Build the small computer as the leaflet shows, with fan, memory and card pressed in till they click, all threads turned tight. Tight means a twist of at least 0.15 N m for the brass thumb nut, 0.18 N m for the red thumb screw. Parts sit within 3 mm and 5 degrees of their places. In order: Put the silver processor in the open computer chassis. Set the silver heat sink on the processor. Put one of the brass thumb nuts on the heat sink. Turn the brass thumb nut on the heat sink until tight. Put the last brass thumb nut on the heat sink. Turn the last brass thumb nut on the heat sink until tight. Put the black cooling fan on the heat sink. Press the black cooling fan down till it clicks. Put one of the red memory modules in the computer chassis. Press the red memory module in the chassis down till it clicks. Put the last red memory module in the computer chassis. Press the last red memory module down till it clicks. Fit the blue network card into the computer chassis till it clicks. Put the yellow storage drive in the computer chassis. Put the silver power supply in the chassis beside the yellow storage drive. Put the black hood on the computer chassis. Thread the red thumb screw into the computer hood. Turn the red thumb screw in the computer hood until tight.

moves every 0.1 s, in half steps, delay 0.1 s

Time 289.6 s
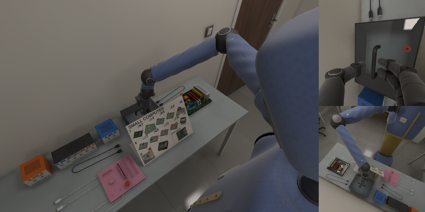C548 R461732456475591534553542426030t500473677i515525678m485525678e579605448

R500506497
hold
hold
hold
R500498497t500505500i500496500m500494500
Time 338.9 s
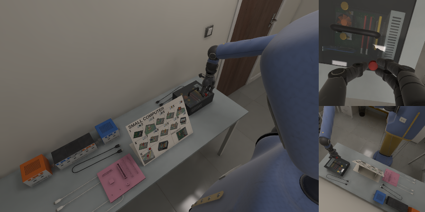C548 R583737494500600500576500565018t500479677i515520678m485520678e658598433

R500496497502582501500t500502499i500499500m500498499
R501498498502592501500t500505498i500498499m500495498
R501498498500594500500t500509496i500496497m500493497e495512503
R501496498500594500500i500495498
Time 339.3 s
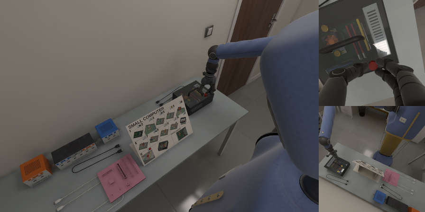C548 R583737494500600500599500514016t500480677i515519678m485518678e659601432

R500496497501594498500t500510496m500494498
R501496498501594498500t500509497i500495499e492508504
R501496498500594500500
R501496496502594501500
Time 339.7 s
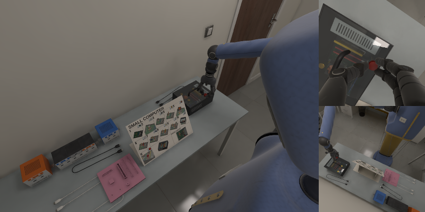C548 R583737494501600500584500446014t500481676i515518677m485517678e659602432

R503496497502594501500
R503496497500594500500
R504496495500594500500e493504505
R501494496500594500500
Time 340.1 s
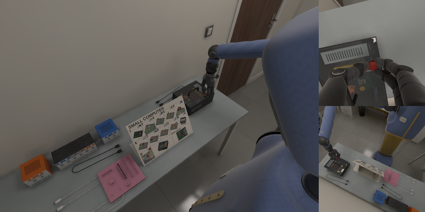C548 R583737495500600500528500404014t500481677i515518678m485517678e660604431

R502494494500594500500
R502496494500594500500
R502496494501594498500
R502494494501594498500
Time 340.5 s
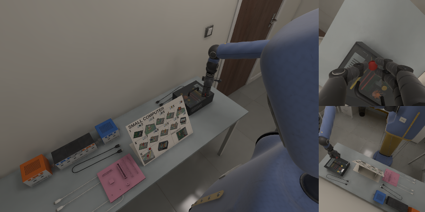C548 R584737495500600500458500409014t500480677i515518678m485517678e660605431

R501494493502594501500e499506502
R501496493502594501500
R501494493502594501500
R501496493500594500500
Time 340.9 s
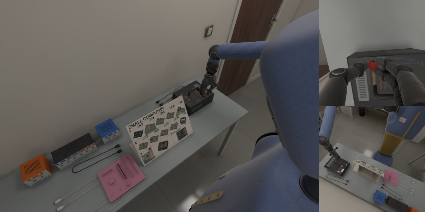C548 R584737494500600500412501452014t500481677i515518678m485517678e661607430

R498496493500594500500e492506504
R498494493500594500500
R498494493502594501500
R498496493502594501500
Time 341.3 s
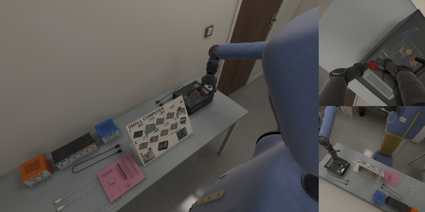C548 R584737494500600500404500529014t500481677i515518678m485518678e662608430

R497494495500592500500
R497494495500594500500e495506503
R495496496502594501500
R495494496502594501500
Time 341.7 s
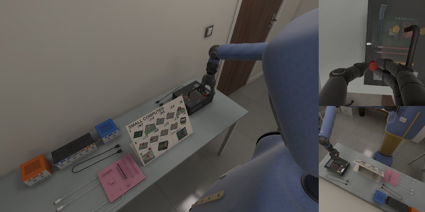C548 R584737493500600500447500585014t500481676i515518678m485518678e662610430

R497494497500594500500
R497496497500586500500e492502504
R497494497500564500500
R498494499500542500500
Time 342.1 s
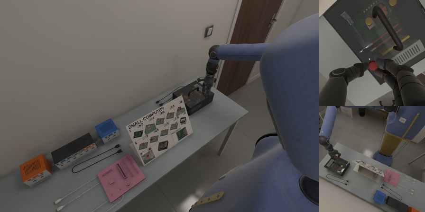C548 R583737493500600500514500599014t500481677i515518678m485518678e662611429

R500494497500520500500
Rt500507497i500496498m500495498
Rt500506498m500496499
hold
Rt500504498i500497499m500497499
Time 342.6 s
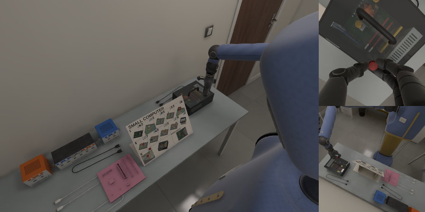C548 R583737493500600500532500595015t500481677i515518678m485518678e662611430

R500496497500496500500t500501500i500499500m500499500
R500496497500486500500t500499500i500501500m500501500
R500496497500468500500t500498500i500503500m500503500
R500496497500446500500t500497500i500504500m500504500
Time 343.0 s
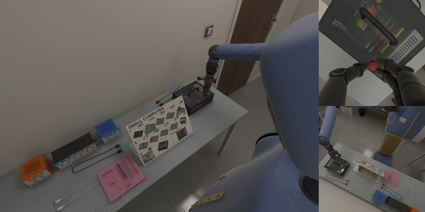C548 R583737493500600500525500597017t500480677i515520678m485519678e662611430

R501496496500424500500t500496500i500504500m500505500
R503496497500412500500i500502500
R503496497500408500500t500497500i500501500e493494505
R501496498500406500500
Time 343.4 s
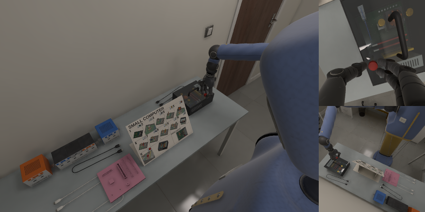C548 R584737493500600500467500594025t500476677i515523678m485523678e662611429

R501496498500404500500
R501498498500404500500
R501498498500406500500e489494507
R501496498500406500500i500501500
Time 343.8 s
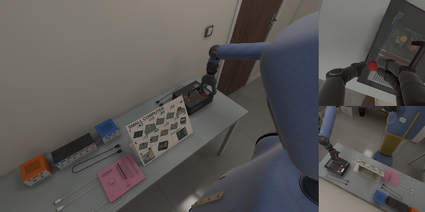C548 R584737494500600500413500548027t500474677i515523678m485524678e662609430

R498494499500406500500
R500496497501406498500
R500496500501406498500
R500496500498406499500e491496505
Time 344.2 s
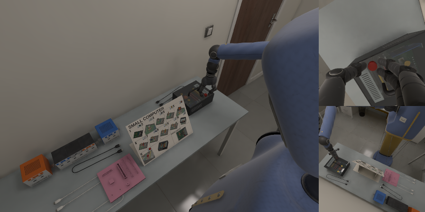C548 R584737494500600500401500488027t500474677i515524678m485524678e662608430

R498496499498406499500
R498496499500406500500
R498496499500406500500e489490507
R497496497500406500500
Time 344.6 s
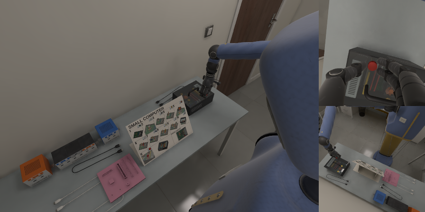C548 R584737494500600500440500420027t500474677i515524678m485524678e661607431

R497494497500404500500
R500496497500404500500
R500496497500406500500
R498498496500406500500e489492507
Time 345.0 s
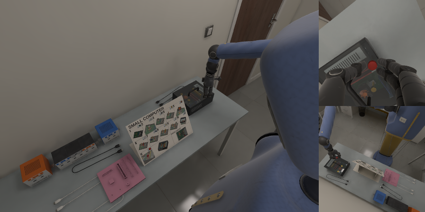C548 R583736495500600500508500400027t500474677i515524678m485524678e660605431

R498498496500406500500
R497494497500406500500
R497496495501404498500
R497496495501404498500e488494508
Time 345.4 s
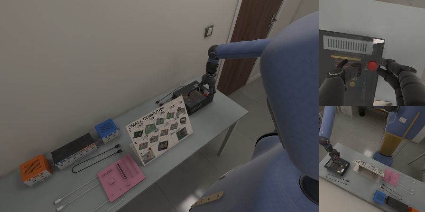C548 R583737494500600500572500431027t500474677i515524678m485524678e659603432

R499496494498406499500
R500496497498406499500
R501496496500406500500
R499496494500406500500e493488502
